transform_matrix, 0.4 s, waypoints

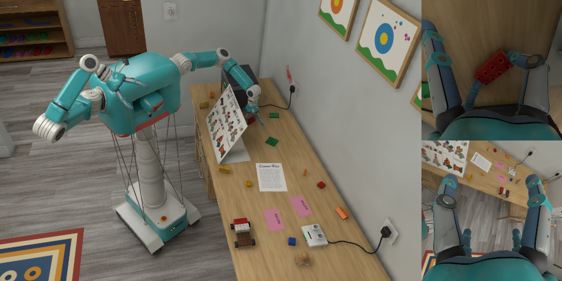R 314 -181 609, 51 55 -67, 62 -77 -16, 126, tips 0 -73 123, 72 0 123, 0 72 123, -72 0 123. L 262 643 20, 1 -1 -100, 8 -100 1, 62, tips 0 41 123, 94 0 111, 0 -34 123, -96 0 108. Base. Camera 1388 -754 1412, -55 51 -67, 67 74 1
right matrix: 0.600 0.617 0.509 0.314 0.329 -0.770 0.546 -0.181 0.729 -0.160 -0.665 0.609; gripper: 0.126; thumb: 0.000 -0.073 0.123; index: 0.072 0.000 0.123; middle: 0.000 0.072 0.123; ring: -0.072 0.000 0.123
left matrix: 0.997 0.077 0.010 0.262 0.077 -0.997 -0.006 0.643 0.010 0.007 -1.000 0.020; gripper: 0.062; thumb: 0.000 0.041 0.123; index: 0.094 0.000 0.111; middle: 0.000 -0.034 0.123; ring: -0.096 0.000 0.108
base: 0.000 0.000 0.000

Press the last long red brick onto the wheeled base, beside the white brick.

left matrix: 0.997 0.078 0.011 0.262 0.078 -0.997 -0.006 0.643 0.010 0.007 -1.000 0.020; gripper: 0.042; thumb: 0.000 0.009 0.110; index: 0.091 0.000 0.113; middle: 0.000 0.010 0.095; ring: -0.091 0.000 0.112
